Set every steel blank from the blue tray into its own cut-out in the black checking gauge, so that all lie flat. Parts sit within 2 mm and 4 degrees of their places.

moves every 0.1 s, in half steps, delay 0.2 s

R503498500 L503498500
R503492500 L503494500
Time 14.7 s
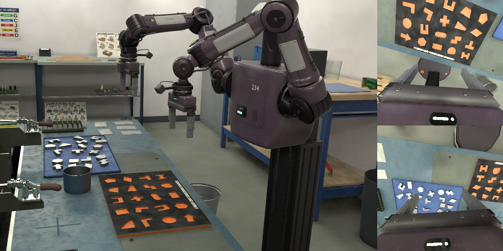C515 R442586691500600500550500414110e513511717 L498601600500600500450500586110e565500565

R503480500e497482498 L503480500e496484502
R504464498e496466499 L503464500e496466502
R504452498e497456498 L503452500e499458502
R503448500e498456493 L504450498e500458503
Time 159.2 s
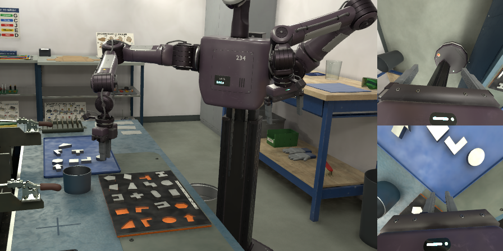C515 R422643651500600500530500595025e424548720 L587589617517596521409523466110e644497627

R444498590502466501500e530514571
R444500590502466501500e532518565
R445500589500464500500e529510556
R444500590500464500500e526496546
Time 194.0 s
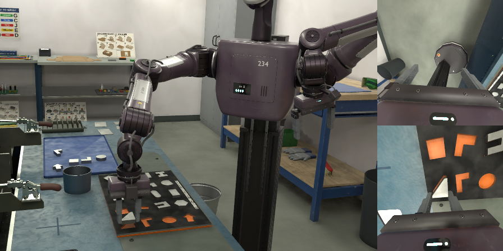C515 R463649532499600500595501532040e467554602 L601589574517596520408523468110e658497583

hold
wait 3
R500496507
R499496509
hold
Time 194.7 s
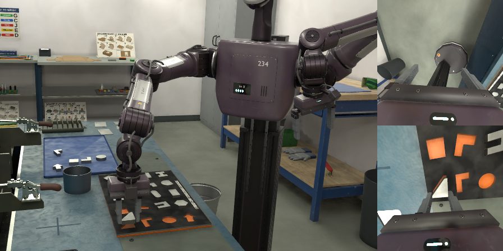C515 R463649532500600500595500532040e468554601 L601589574517596520408523468110e658497583

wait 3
R500498503
hold
hold
R502506501
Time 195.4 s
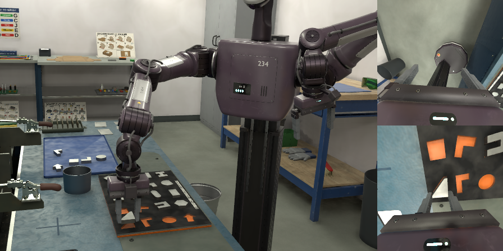C515 R463649532500600500595500532040e467554602 L601589574517596520408523468110e658497583

R502514501
R502514501
R499510502
R500508503
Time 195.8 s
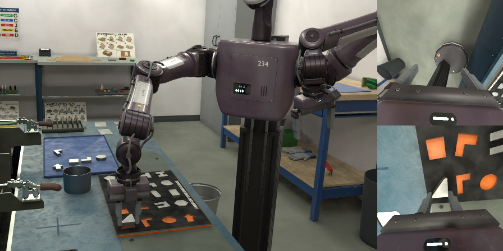C515 R463651532500600501595500532040e468555601 L601589574517596520408523468110e658497583

R501508506
hold
R500500503
hold
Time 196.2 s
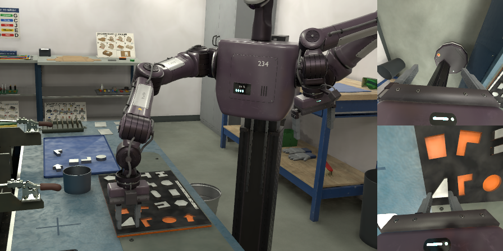C515 R463653532500600500595500532040e469556601 L601589574517596520408523468110e658497583

hold
R500502503500500500510
R500502503500500500507
hold
hold
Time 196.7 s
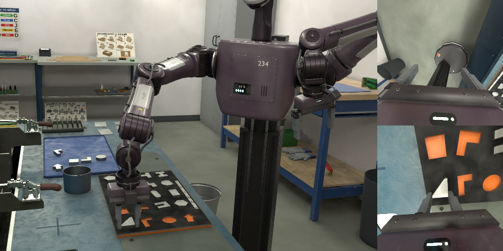C515 R463653532500600501595500532040e470556601 L601589574517596520408523468110e658497583

hold
hold
hold
hold
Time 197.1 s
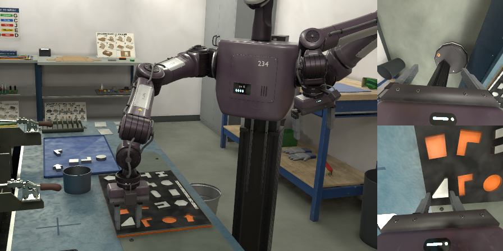C515 R463653532500600501595500532047e470557601 L601589574517596520408523468110e658497583

R501482506
R499466512
R492456539498498499500
R485458571498494499500
R480468595500494500500
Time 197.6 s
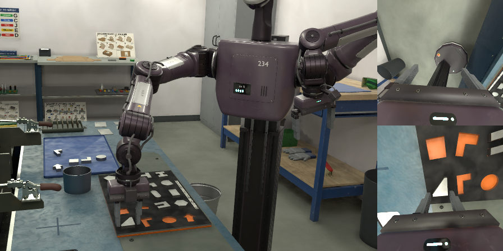C515 R463649533500600500595500532047e463553605 L601589574517596521408523468110e658497583

R478482605500494500503e431478588
R478492608501492498500
R478496608501492498500
R478498608500492500500
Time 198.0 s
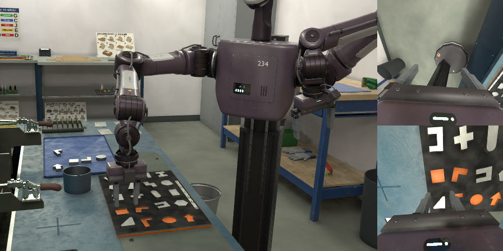C515 R459643551500600500593500536047e449548620 L601589574517596520408523468110e658497583

R477498610500492500500
R477500610501492498500
R478500608503494500500
R477498607502494501500
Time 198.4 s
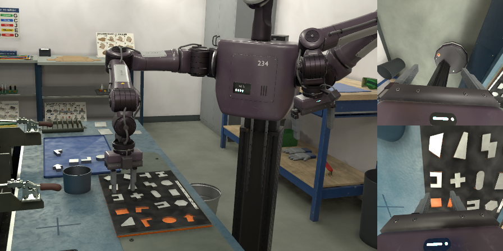C515 R453643575500600499591500542050e439547643 L601589574517596521408523468110e658496583

R474498607500492500500
R473500604500492500500
R472500603500494500503
R471498600501494498500
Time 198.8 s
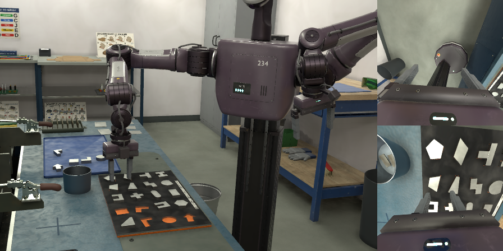C515 R447643598500600500589500547050e437548667 L601589574517596521408523468110e658496583

R470498599503492500500
R469498601502492501500e540510591
R466498601500494500500e549516593
R465498603500494500500e550506584
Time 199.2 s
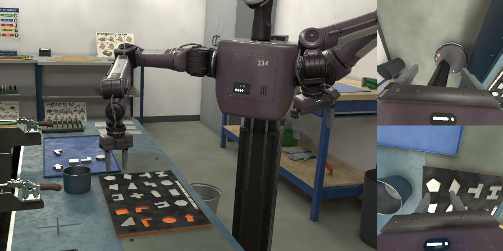C515 R440643621500600500586499551052e442549689 L600589574517596520408523468110e658496583

R463500602500492500500e547482569
R460500602500492500500e545472557
R457498600502492501500
R457500600502492501500
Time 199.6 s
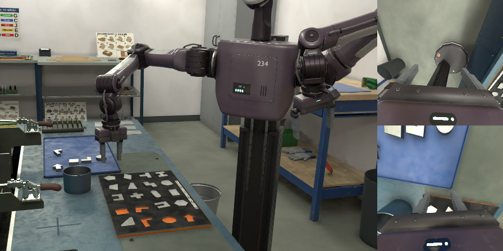C515 R430643646501600500582499557053e455547712 L600589574517596520408523468110e657496583

R460504599500494500500
R462508593499494502500
R467514582499494502500
R480522555502496501500
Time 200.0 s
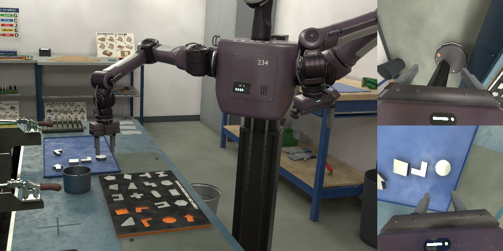C515 R420644667501600500579499561053e464544720 L600589574517596520408523468110e657496583

R492526524502498501500e498508499
R498516506
hold
hold
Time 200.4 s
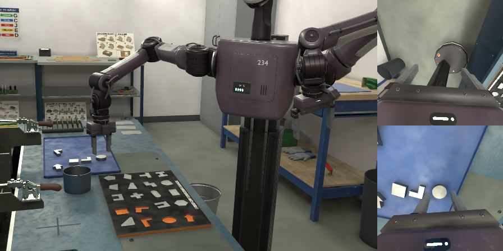C515 R416649677500600500577500563053e464544720 L600589574517596521408523468110e657497583

hold
hold
hold
R504498498
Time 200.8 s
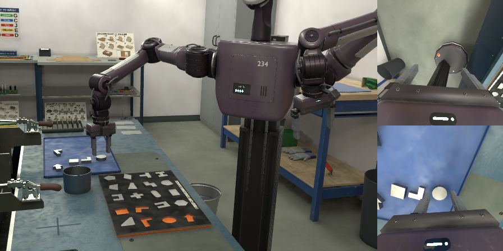C515 R416649677500600500577500563053e464544720 L600589574517596520408523468110e657497583

R504500495
hold
hold
hold
R502506501
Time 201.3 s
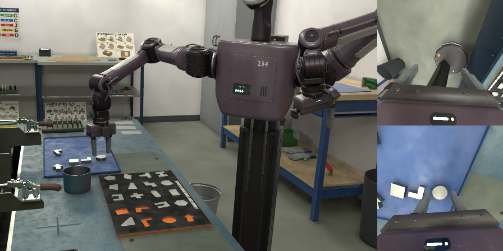C515 R416649677500600500578500563053e464544720 L600589574517596520408523468110e657497583

R503516500
R501516498
R502514501500500500460
R502508501500500500460
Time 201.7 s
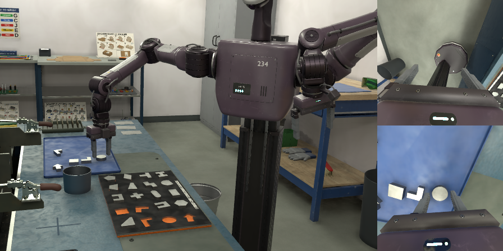C515 R416652676500600500577500563053e463544719 L600589574517596520408523468110e657497583

R502502501500500500460
hold
hold
R502498501499500502490
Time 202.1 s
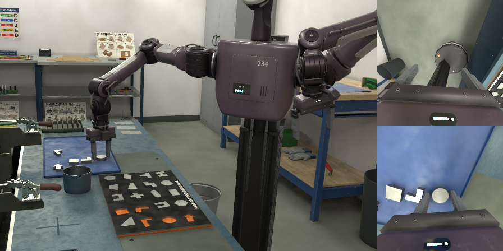C515 R416653677501600500578499563042e462545719 L600589574517596520408523468110e657497583

R503498500500500500490
R503498500500500500490
R502498501
hold
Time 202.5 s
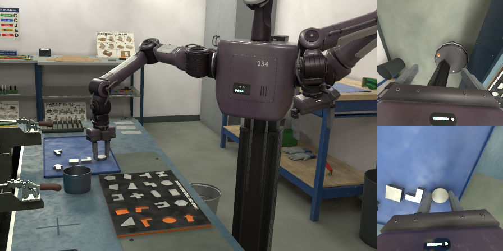C515 R416653676500600500577500563042e462545719 L600589574517596520408523468110e657497583

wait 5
R503482502
R505464496
R520454470
R536456440e498506499
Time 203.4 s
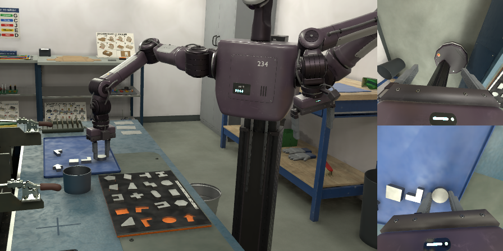C515 R416652677500600500577500563042e463544719 L600589574517596520408523468110e657497583

R548468421
R552480409
R556490407
R557496405
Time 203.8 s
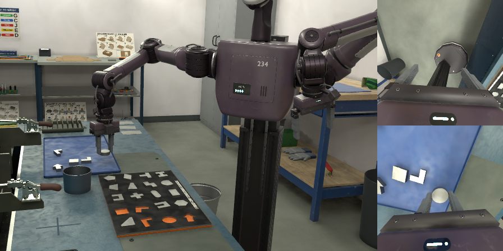C515 R424643663500600500578500563042e461545717 L601589574517596520408523468110e657497583

R556498407500498500500
R556498407
R557498405
R557498405
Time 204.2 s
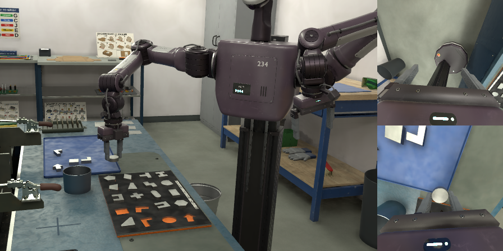C515 R436643642500600501577500564042e451547706 L600589574517596520408523468110e657497583

R556496407
R556496407
R557498405
R557498405e471506387
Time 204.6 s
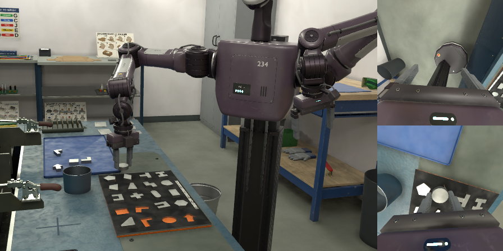C515 R449643621500600501577500564042e440549686 L600589574517596520408523468110e657497583

R557496405e481500387
R556496407e491498387
R556498407498498499500
R554496406
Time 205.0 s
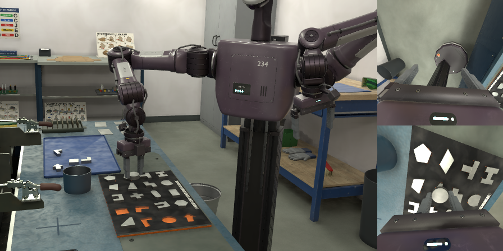C515 R460643602500600501577500564042e437550667 L600589574517596520408523468110e658497583

R557496405e522498382
R557498405e530486384
R556496407
R554498408e545494397
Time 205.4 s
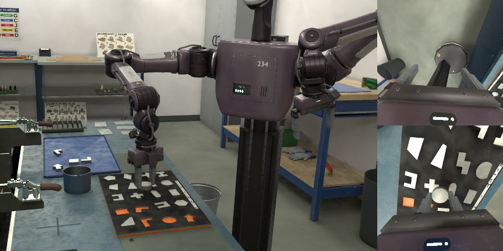C515 R474643578501600500576499564042e441549636 L601589574517596520408523468110e658497584

R554502408e554492398
R553502410e560496408
R545508424e557506425
R535514442499498502500
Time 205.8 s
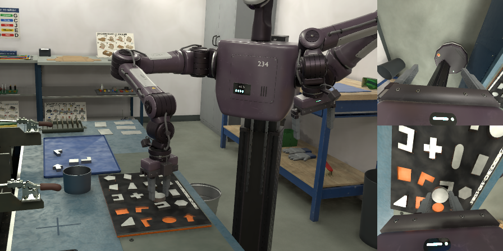C515 R484643560501600500576499564042e450548620 L601589574517596520408523468110e658497583

R519518467
R507518490
R499512502
hold
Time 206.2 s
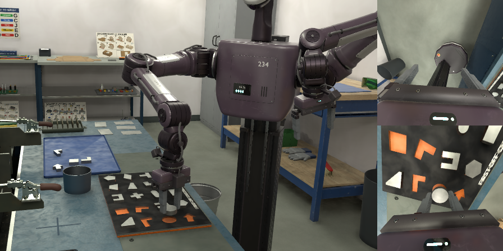C515 R493647546500600501576500565042e461550607 L601589574517596520408523468110e658497584

hold
hold
hold
hold
hold
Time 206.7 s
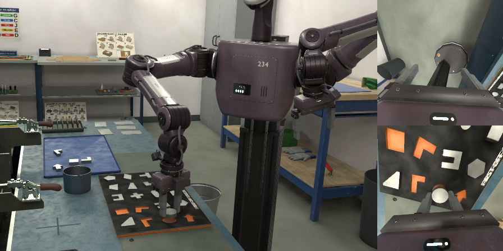C515 R492648547500600500576500565042e461551607 L601589574517596521408523468110e658497584

R498498503
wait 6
R500504503
R502512501
R502514501
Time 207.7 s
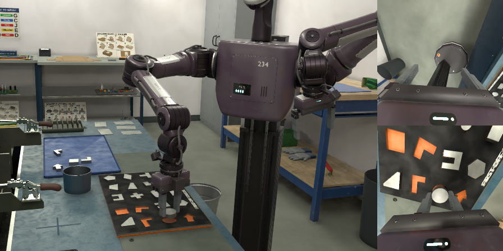C515 R492649547500600500576500565042e461551607 L601589574517596520408523468110e658497584

R500510503
R499508502
R499508502
R500506503
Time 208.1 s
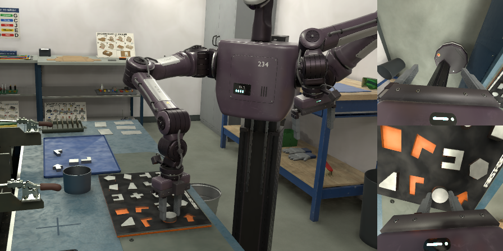C515 R492652547500600500576500565042e461553607 L601589574517596521408523468110e658497584

hold
hold
R500500503500500500510
R500500503500500500507
hold
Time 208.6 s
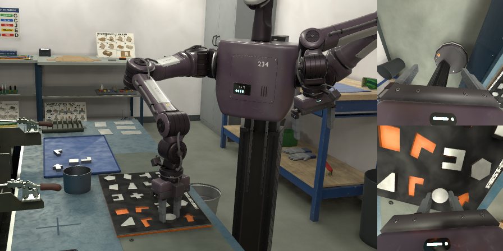C515 R492653546500600500576500565042e462553607 L601589574517596520408523468110e658497584

hold
hold
hold
hold
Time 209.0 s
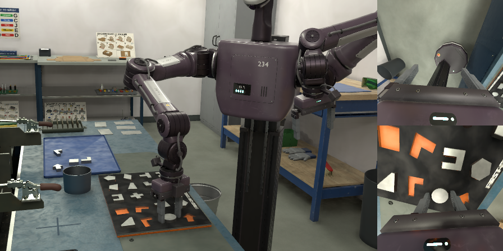C515 R492653547500600500576500565049e462553606 L601589574517596521408523468110e658497584

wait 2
R499480504
R496464509500498500503
R478458531500490500500
R458460558500480500504
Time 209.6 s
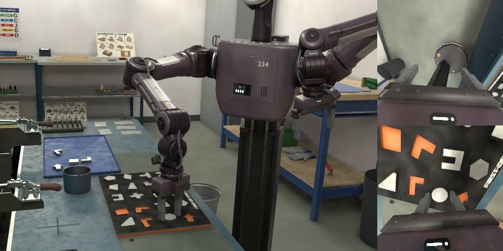C515 R492650547500600500576500565049e461553607 L601589574517596521408523468110e658497584

R442470579500474500500e439472570
R435484589500470500506e444476580
R434492590501468498500e450486585
R437498590501470498500e457492590
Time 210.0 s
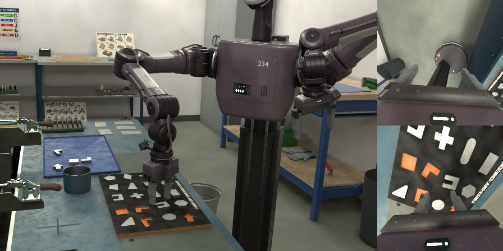C515 R480643563500600500562501578055e448546623 L601589574517596520408523468110e658497583

R437500590500470500500e464490593
R435498589500470500504 Le495494496
R434498590500470500500
R436500592502470501500
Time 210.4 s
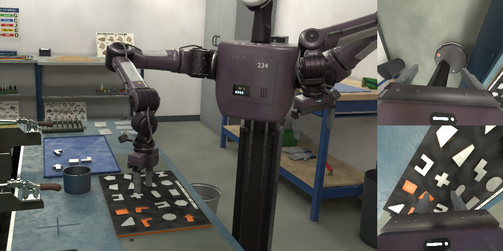C515 R465643582500600500542500591059e439543644 L601589574517596520408523468110e658497584

R436500592502470501500
R435498589500470500504
R437498590500470500500
R437498590502470501500
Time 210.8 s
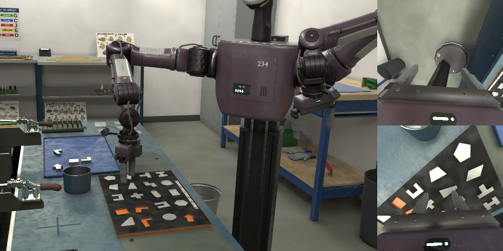C515 R451643602501600500520500598063e437545668 L601589574517596521408523468110e658497583

R437500590502468501500
R436498587500468500500
R432498584500470500500
R427498580502470501500
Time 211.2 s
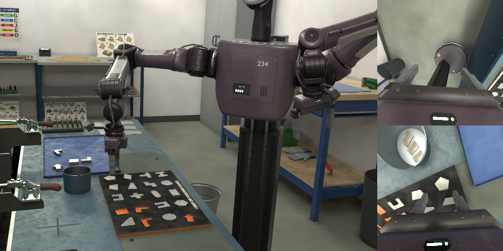C515 R438643619501600500499500600063e440549685 L601589574517596520408523468110e658497583

R420500573500470503500
R412498562499470502500
R404498546500470500500
R398498535502472501500
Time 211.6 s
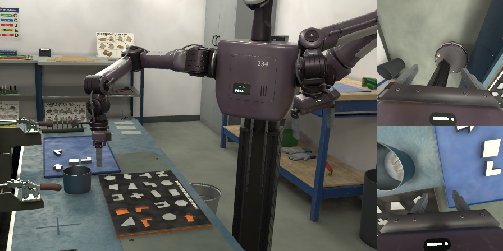C515 R417643637500600500474501597063e447552700 L600589574517596520408523468110e657497583

R396498523502482501500
R395500518
R401508514
R413516514
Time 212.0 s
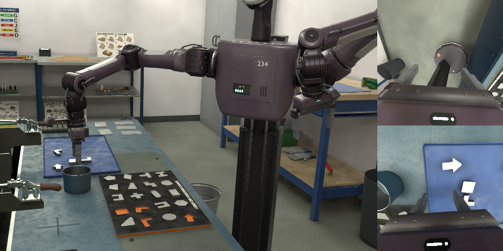C515 R397643642501600500461500592063e444550695 L600589574517596520408523468110e657497583

R444522509
R478526503
R494516501
hold
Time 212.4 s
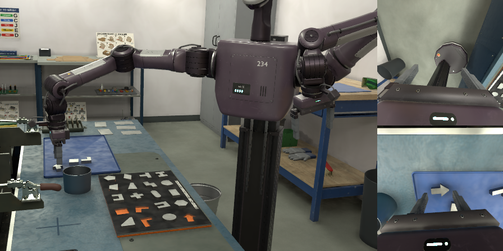C515 R381648644501600500461500592063e439549681 L600589574517596520408523468110e658497583

R504498501499500502500
hold
hold
hold
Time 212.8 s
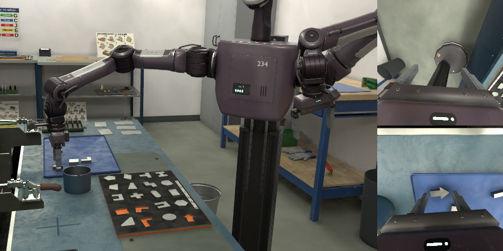C515 R380649644500600500461500592063e439550679 L601589574517596520408523468110e658497584

hold
R503496500
R504496498
hold
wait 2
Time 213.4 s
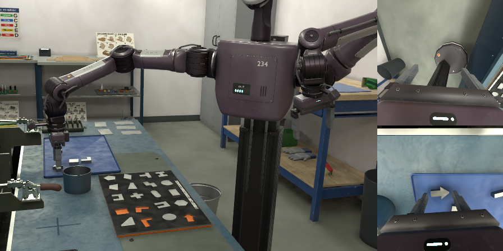C515 R381649644500600500461500592063e439550680 L600589574517596520408523468110e658497583

R504508501
R504516501500498500500
R504516501
R503514502500500500460
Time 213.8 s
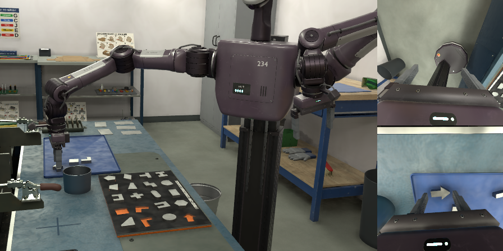C515 R381651644500600500461500592063e439550679 L600589574517596520408523468110e658497583

R502508501500500500460
R502502501500500500460
hold
hold
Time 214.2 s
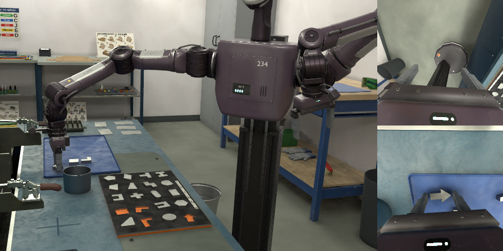C515 R381654644501600500460500592063e438551678 L600589574517596520408523468110e658497583

R503496500499500502460
R503496500499500502490
R502498501500500500490
R502498501500500500490
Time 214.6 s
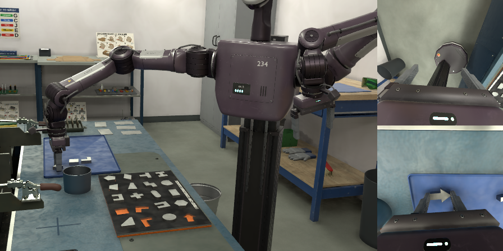C515 R381654644500600500460500592052e438551678 L600589574517596520408523468110e658497583

hold
hold
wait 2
R503480502
R509462501
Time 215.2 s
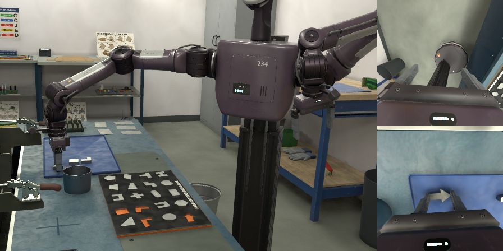C515 R381654644500600500460500592052e438551678 L600589574517596520408523468110e658497583

R535450496
R564450490
R588464488
R605484485e526508553
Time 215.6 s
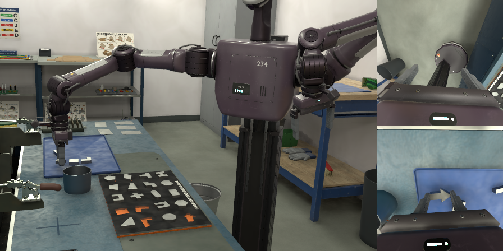C515 R386646643500600500460500592052e440549684 L600589574517596520408523468110e658497583

R608494477501502498500e522514541
R607498469500504500500e514508528
R604500462498506499500e506502512
R602500455500506497500e498500496
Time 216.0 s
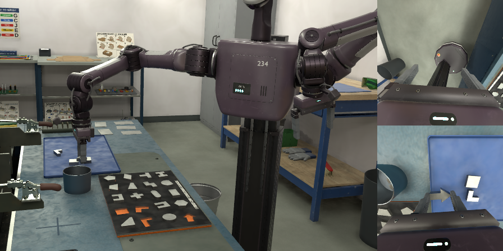C515 R411643638499600500462499592052e446551698 L600589574517596520408523468110e657496583

R596496444
R590496437500504500500
R587498432500506500500
R586498429
